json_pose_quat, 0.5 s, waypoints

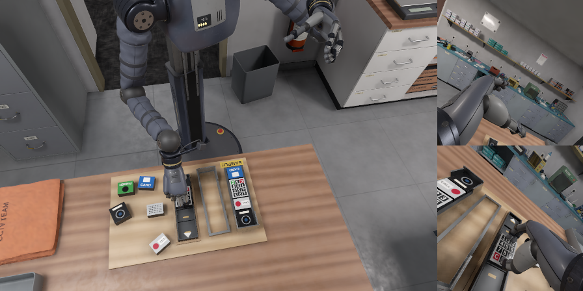R 463 -332 55, 1 0 -100, 92 -40 1, 44, tips 14 18 124, 24 77 126, 6 76 125, -10 40 66, -21 39 60. L 493 54 555, 22 -95 -22, -96 -16 -24, 96, tips 15 12 123, 21 -106 124, 4 -106 125, -13 -107 122, -28 -104 102. Camera 871 -458 1011, -45 30 -84, 54 84 1
{"right": {"position": [0.463, -0.332, 0.055], "rotation": [0.001, 0.837, 0.548, 0.004], "gripper": 0.044, "thumb": [0.014, 0.018, 0.124], "index": [0.024, 0.077, 0.126], "middle": [0.006, 0.076, 0.125], "ring": [-0.010, 0.040, 0.066], "little": [-0.021, 0.039, 0.060]}, "left": {"position": [0.493, 0.054, 0.555], "rotation": [0.325, 0.546, -0.560, 0.532], "gripper": 0.096, "thumb": [0.015, 0.012, 0.123], "index": [0.021, -0.106, 0.124], "middle": [0.004, -0.106, 0.125], "ring": [-0.013, -0.107, 0.122], "little": [-0.028, -0.104, 0.102]}}

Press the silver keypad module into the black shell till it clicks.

{"right": {"position": [0.460, -0.333, 0.064], "rotation": [-0.002, 0.836, 0.548, -0.001], "gripper": 0.053, "thumb": [0.015, 0.014, 0.125], "index": [0.024, 0.081, 0.125], "middle": [0.006, 0.081, 0.125], "little": [-0.022, 0.039, 0.060]}, "left": {"position": [0.498, 0.050, 0.553], "rotation": [0.325, 0.547, -0.560, 0.530]}}
